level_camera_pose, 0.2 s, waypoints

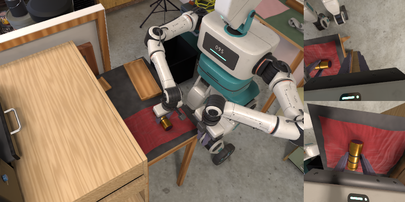R 60 1033 649, -11 98 18, -87 0 -50, 48. L 225 957 493, 0 100 0, 49 0 -87, 26. Base. Camera 1064, 0 81 59, 100 -1 0
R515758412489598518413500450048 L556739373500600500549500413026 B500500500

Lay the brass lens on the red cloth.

R515758412489598518413500450068
